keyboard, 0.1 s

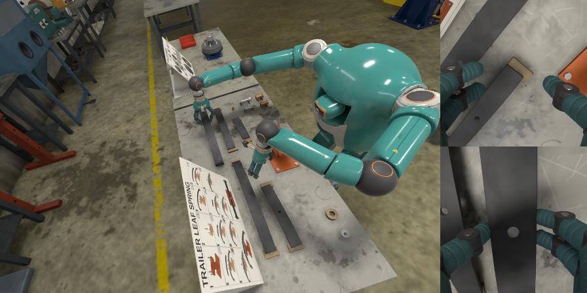R -214 770 833, -1 100 -8, -97 -3 -26, 38, tips 0 -28 145, 12 27 146, -12 27 146. L 44 711 448, -11 99 6, 61 2 79, 57, tips 0 38 145, 12 -37 146, -12 -36 147. Base. Camera 864, -13 77 63, 99 17 0

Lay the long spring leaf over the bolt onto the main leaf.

R> x15 L> a7 f4 s11 e4
